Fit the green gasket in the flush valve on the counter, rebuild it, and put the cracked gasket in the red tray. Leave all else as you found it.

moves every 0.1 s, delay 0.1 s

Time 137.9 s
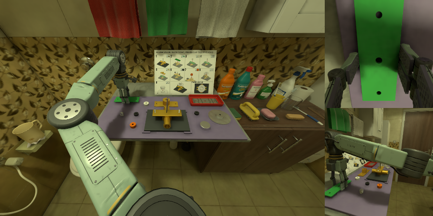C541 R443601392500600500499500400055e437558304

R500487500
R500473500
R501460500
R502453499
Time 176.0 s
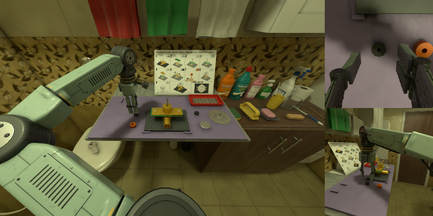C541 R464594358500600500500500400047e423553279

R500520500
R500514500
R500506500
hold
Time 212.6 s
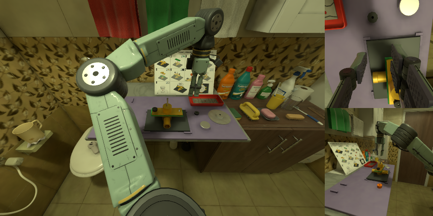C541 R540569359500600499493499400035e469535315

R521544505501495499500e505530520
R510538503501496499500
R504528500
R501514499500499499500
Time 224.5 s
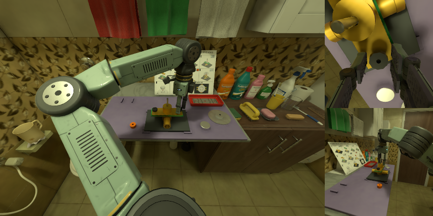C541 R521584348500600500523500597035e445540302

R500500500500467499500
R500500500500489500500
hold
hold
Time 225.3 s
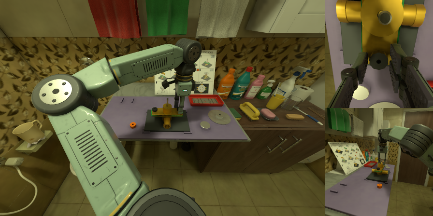C541 R521584348500600500509500600026e445542303

R500500500500555500500
R500500500500556500500e500515508
R500500500500557500500e500508504
R500500500500556500500e500500500
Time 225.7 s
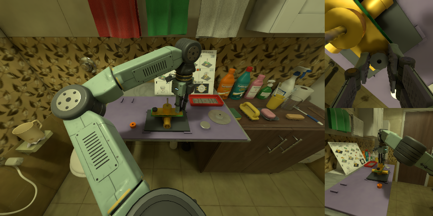C541 R521584348500600500580500560025e445549307

R500500500500556500500e499500500
R500500500501557500500e499499499
R500500500500557500500e500499499
R500500500500556500500e500501500
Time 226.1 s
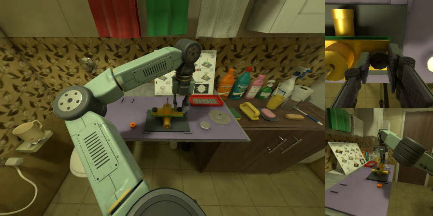C541 R521584348500600500598500479025e445549307

R500500500500557500500e500502501
R500500500500557500500e500503502
R500500500501557500500e500498499
R500500500501558500500e500500500
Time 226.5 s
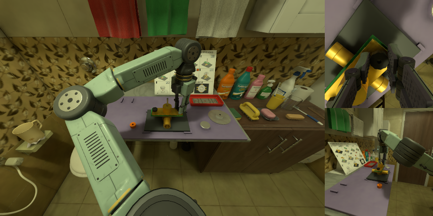C541 R521584348500600500558500418025e445550308

R500500500501557500500e500499499
R500500500501556500500e500500500
R500500500501557500500e500499500
R500500500501556500500e500497499
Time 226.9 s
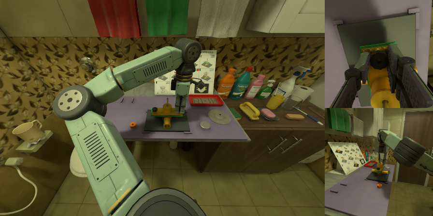C541 R521584348500600500464500407025e445550307

R500500500501556500500e500501500
R500500500501556500500e500499499
R500500500501556500500e500503501
R500500500501556500500e499501500
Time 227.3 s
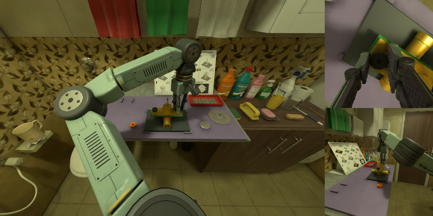C541 R521584348500600500406500465025e445550308

R500500500500557500500e499502500
R500501500500557500500e499499499
R500501500501556500500
R500501500501551500500e501516508
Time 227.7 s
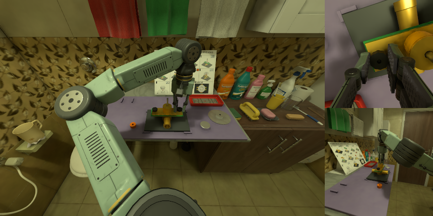C541 R521584348500600500413500549025e445551308

R500500500500533500500
hold
hold
R500500501500500500500
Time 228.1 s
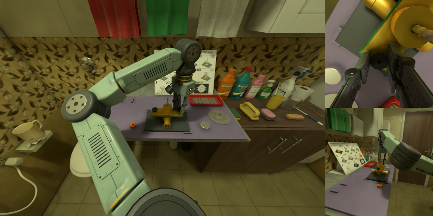C541 R521584348500600500438500579025e445554310

hold
R500500500500498500510
R500500501500488500509
R500500501500475500500
R500500500500461500500e498482490
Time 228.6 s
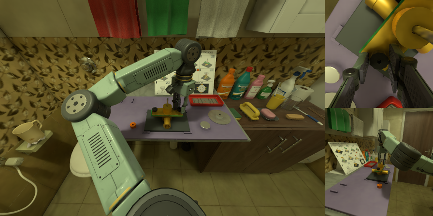C541 R521584348500600500433500574032e445554309

R500500500500449500500
R500500500500444500500
R500500500500444499500
R500500500500444499500e499487491
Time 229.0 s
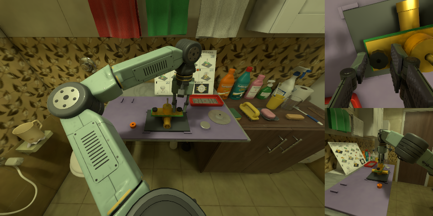C541 R521584348500600500400500502034e445543304

R499499499500443500500e500494496
R500500500499443500500e500499500
R500500500500444499500e500502501
R500500500500443500500e500500500
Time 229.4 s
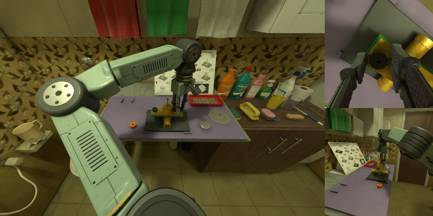C541 R521584348500600500434500425034e445542303

R500500500500445500500e500501501
R500500500500444500500e500500500
R500501500500444500500e500498498
R500500500500443499500e500500500
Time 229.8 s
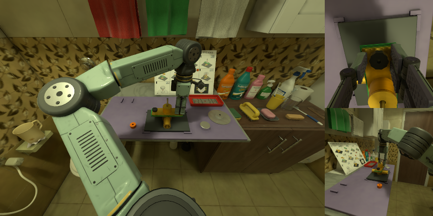C541 R521584348500600500513500401034e445541302

R500499500500444499500e499501500
R500500500500443500500e500501501
R500500500499443500500e501501501
R500500500499445500500e500497498
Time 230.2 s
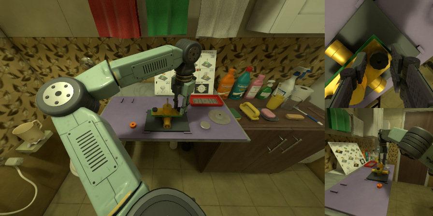C541 R521584348500600500584500445034e445542303

R500500500500444500500e500499499
R500500500500443500500e499502501
R500500500500445500500e500500500
R500500500500444500500e500500500
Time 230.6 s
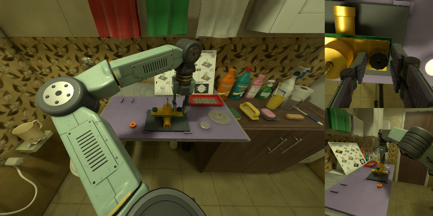C541 R521584348500600500596500527034e445541303

R500500500500443500500e500501500
R500500500500444500500e499501500
R500500500500444500500e500496498
R500500500500444500500e500496498
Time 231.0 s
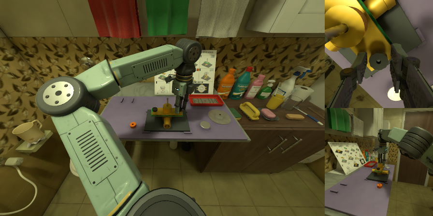C541 R521584348500600500542500591034e445540302

R500500500500448499500
R500500500500467499500
R500500500499488500500
hold
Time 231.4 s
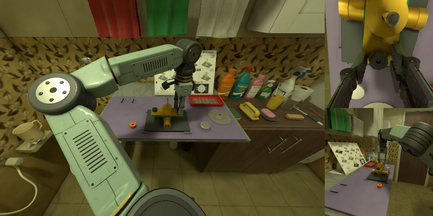C541 R521584348500600501483499599034e445537300

R500500500500500500500
hold
R500500500500502500476
R500500500500512500500
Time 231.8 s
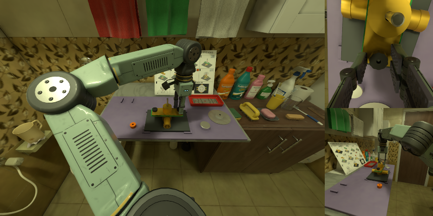C541 R521584348500600500483500598034e445537300

R500500499500525500500
R500500499500539500500e497521511
R500500500500551500500
R500500500500556500500
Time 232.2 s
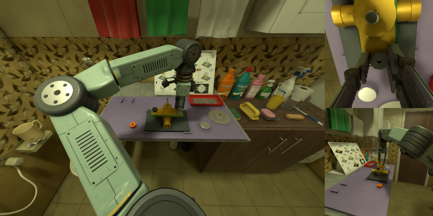C541 R521584348500600500527500596025e445545305

R499500500501557500500
R499500500501556500500e500509505
R500500500500555500500e500498499
R500500500500557500500e500500500
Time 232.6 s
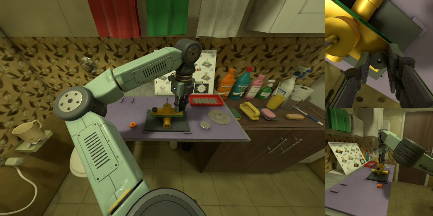C541 R521584348500600500591500541025e444549307

R500500500500556500500e500498499
R500500500500556500500e500500500
R500500500501556500500e500499499
R500500500501557500500e500498499
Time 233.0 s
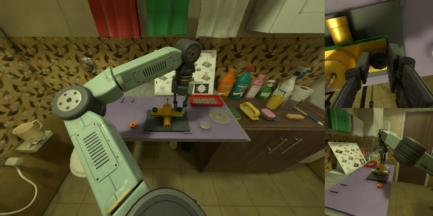C541 R521584348500600500591500458025e444549307

R500500500501556500500e501500501
R500500500500557501500e500503502
R500500500501557501500e501502502
R500500500501556500500e500498499
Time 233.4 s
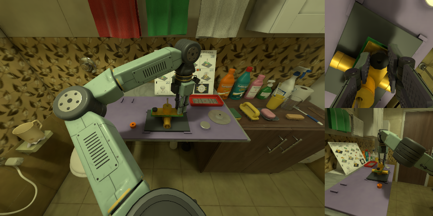C541 R521584348500600500528500404025e445550308

R500500500500556500500e500500500
R500500500501557500500e500498499
R500500500501555500500e500499499
R500500500501557500500e500499499
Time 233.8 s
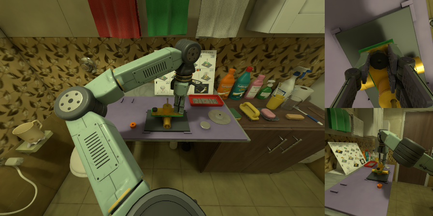C541 R521585348500600500445500416025e445550307

R500500500501556500500e500498499
R500500500501557500500e500501501
R500500500501555500500e500502501
R500500500501556500500e500503501
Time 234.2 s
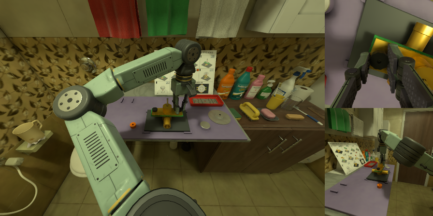C541 R521585348500600500401500486025e445550308

R500500500501556500500e500498499
R500500500501556500500e500502501
R499500500501553500500
R499500500500532500500
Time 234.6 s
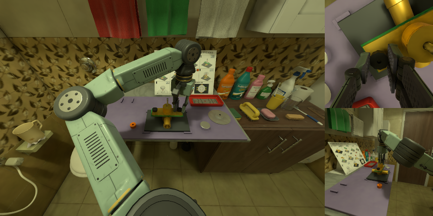C541 R521585348501600500424500565025e445553309

R500500500500511501500
hold
hold
R499500500500488500510
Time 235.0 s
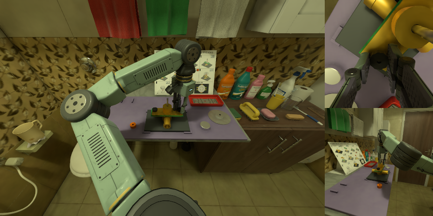C541 R521585348500600500438500578025e445554310

R499500500500474500500
R500500501500460500500
R500500500500450500500e500477488
R500499500500444500500
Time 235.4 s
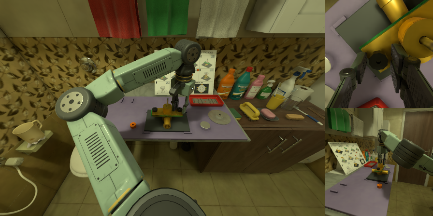C541 R521585348500600500409500542035e444547306

R500499500500444500500
R500500500500444500500e501489494
R500500500500444499500e499501500
R500500500500444499500e499500499
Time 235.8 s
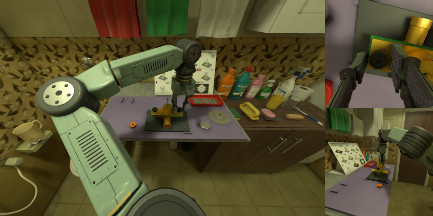C541 R521585348500600500409500459035e445542303

R500500500500444500500e500500500
R500500500500444500500e501498499
R500500500500443499500e500499499
R500500500500444499500e499504502
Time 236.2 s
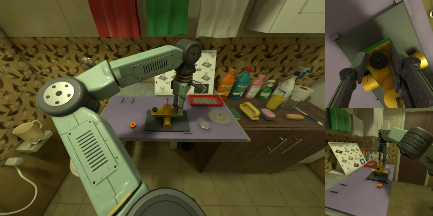C541 R521585348500600500461500408035e445541302

R500500500500445500500e500499500
R500500500499443500500e501499500
R500500500500444500500e500503502
R500500500500445500500e500500500
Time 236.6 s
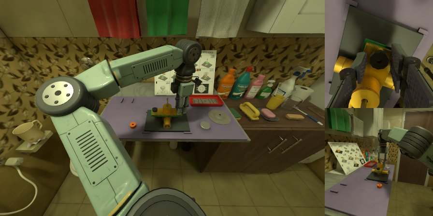C541 R521584348500600500553500415035e445542303

R500500500500443500500e500500500
R500500500500443500500e500498498
R500500500500443499500e500499499
R500500500500443499500e500503502
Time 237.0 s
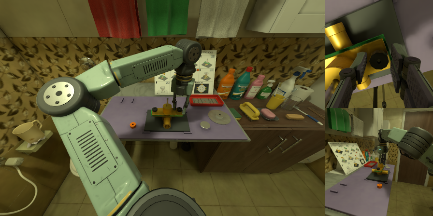C541 R521584348500600500599500485035e445541302

R500500500500443500500e500499500
R500500500500445500500e501499500
R500500500500443500500e500503502
R500500500499444499500e500500500
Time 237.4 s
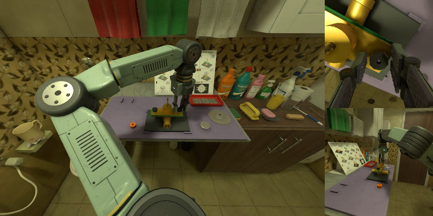C541 R521584348500600501576500565035e445542303

R500500500499443499500e500500500
R500500500500444500500e501495497
R500500500500447500500
R500500500500467500500
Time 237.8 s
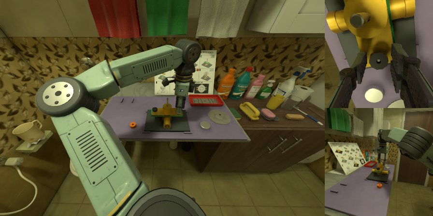C541 R521584348500600500502500600035e445538301

R500500500500488500500
R500500500
hold
R500500500500502500475
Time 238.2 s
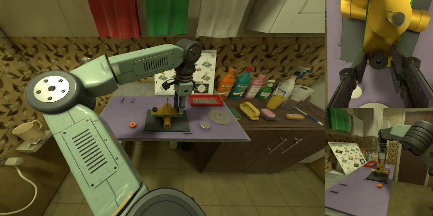C541 R521584348500600500482500598035e445536300

R500500499500512500500
R500500499500525500500
R500500500500540500500e497520512
R500500500500550500500
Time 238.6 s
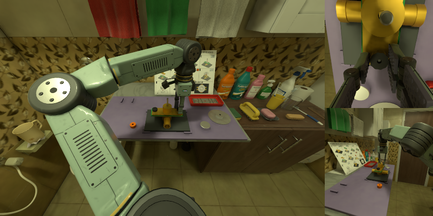C541 R521584348500600500509500600026e445541303

R500500500500555500500
R500500500500557500500
R500500500500556500500e500511506
R500500500500556500500e500504502
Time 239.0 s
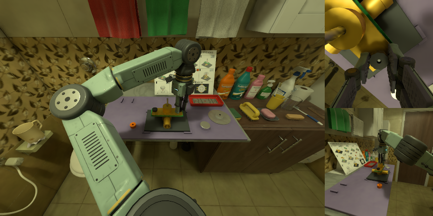C541 R521585348500600500580500560025e444550307

R499500500500556500500e500501500
R499500500501556500500e499498498
R499500500501557500500e500500500
R500500500500556500500e500498499
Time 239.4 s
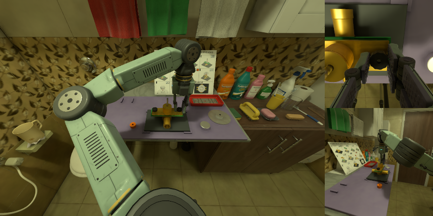C541 R521585348500600500598500478025e444550307

R500500500500555501500e500500500
R500500500500555501500e500499500
R499500500500557500500e500498499
R499500500500558500500e500500500
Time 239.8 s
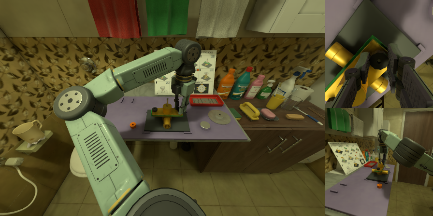C541 R521585348500600500549500413025e444549307

R500500500500557500500e500502501
R500500500500555500500e500502501
R500500500501558500500e500499499
R500500500501557500500e501501501
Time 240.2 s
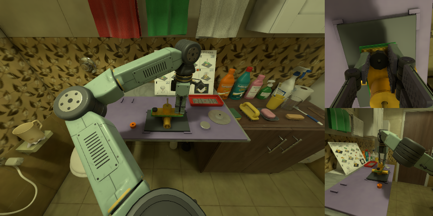C541 R521585348500600500466500406025e444550307

R500500500501557501500e500498499
R500500500501556500500e500500500
R500500500500557500500e500499500
R500500500500556500500e500497499
